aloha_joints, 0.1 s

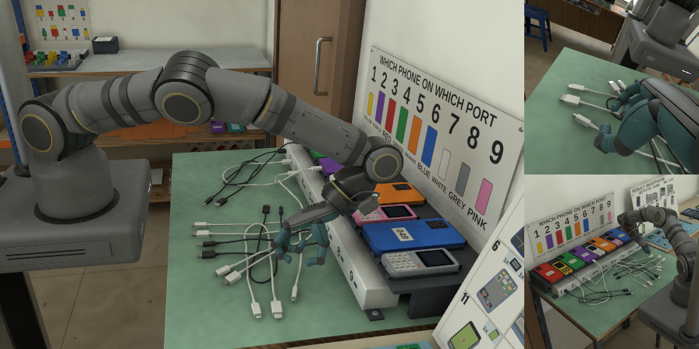R joints 29 64 26 57 147 -105 23, 444 -191 41, -13 -35 -93, -93 36 0, 12, tips 15 22 91, 15 57 92, 5 36 62. Torso joints 564. Base. Camera 298 -731 502, 14 88 -46, 99 -14 1
[0.513, 1.123, 0.446, 0.991, 2.558, -1.839, 0.408, 0.14, 0.015, 0.022, 0.091, 0.015, 0.057, 0.092, 0.005, 0.036, 0.062, 0.564, 0.000, 0.000, 0.000]

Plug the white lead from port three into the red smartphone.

[0.519, 1.120, 0.445, 1.003, 2.552, -1.824, 0.403, 0.12, 0.015, 0.025, 0.091, 0.015, 0.054, 0.092, 0.005, 0.036, 0.062, 0.564, 0.000, 0.000, 0.000]
